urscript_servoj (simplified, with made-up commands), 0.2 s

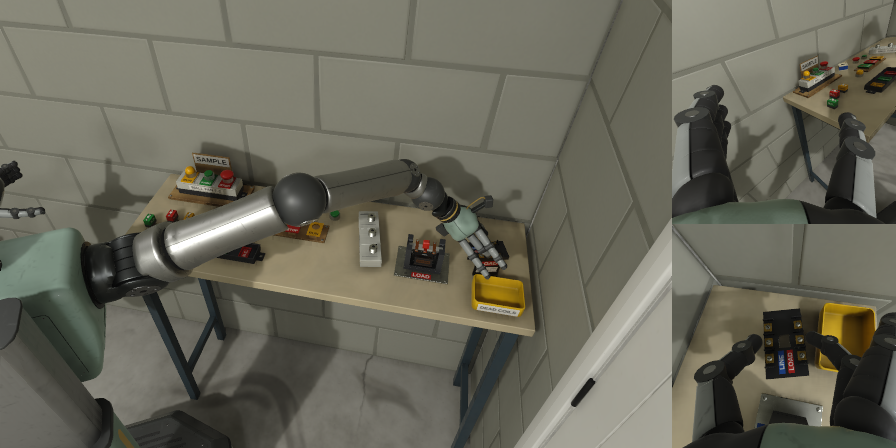R joints 26 119 -78 58 -41 3 -109, 29 -1032 997, -23 -69 -68, -95 30 2, 51, tips 0 -35 145, 23 101 131, 0 33 146, -23 101 131. L joints 21 40 -6 130 -52 3 141, 506 54 1072, 41 -91 -7, -88 -37 -31, 126, tips 0 76 145, 23 -74 147, 0 -74 147, -23 -74 147. Torso joints 637. Base. Camera -627 -415 1853, 68 -23 -70, -31 -95 0
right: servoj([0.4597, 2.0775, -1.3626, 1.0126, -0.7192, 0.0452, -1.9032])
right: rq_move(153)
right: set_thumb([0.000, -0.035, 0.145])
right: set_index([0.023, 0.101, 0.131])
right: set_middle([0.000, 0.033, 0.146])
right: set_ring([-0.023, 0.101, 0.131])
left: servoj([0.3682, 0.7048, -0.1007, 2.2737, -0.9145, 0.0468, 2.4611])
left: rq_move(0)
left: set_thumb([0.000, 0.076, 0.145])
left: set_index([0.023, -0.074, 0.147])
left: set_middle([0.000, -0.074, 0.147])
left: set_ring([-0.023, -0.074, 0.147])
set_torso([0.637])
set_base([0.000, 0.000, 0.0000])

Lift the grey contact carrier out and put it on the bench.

right: servoj([0.4315, 2.1432, -1.2837, 1.1298, -0.8208, 0.0028, -1.8294])
right: rq_move(195)
right: set_thumb([0.000, -0.024, 0.145])
right: set_index([0.023, 0.103, 0.129])
right: set_middle([0.000, 0.021, 0.146])
right: set_ring([-0.023, 0.103, 0.129])
left: servoj([0.3681, 0.7049, -0.1005, 2.2728, -0.9145, 0.0476, 2.4607])
set_base([0.000, 0.000, 0.0001])
